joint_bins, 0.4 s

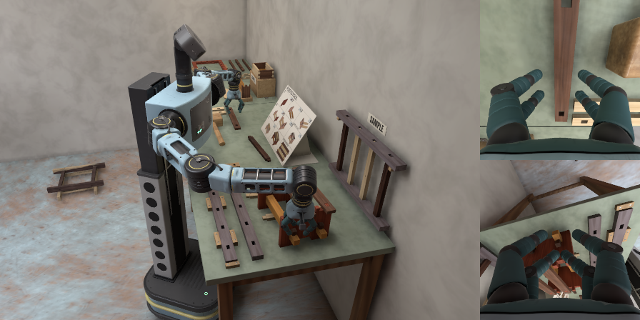R joints 85 42 -77 53 -86 96 -5, 582 -322 195, -6 21 -98, -96 -29 0, 35, tips 18 -25 131, 19 25 131, -19 8 131, -19 -8 131. L joints 104 132 -111 59 -92 77 140, -16 744 61, 1 -1 -100, -85 -52 0, 51, tips 19 34 131, 19 -33 131, -19 -34 131, -19 33 131. Torso joints 715. Base. Camera 702 -1229 1010, -28 80 -53, 95 33 0

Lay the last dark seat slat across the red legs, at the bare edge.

128 128 128 129 128 128 128 78 128 128 128 128 128 128 128 128 128 128 128 128 129 127 126 126 129 127 127 116 128 128 128 128 128 128 128 128 128 128 128 128 128 128 128 128
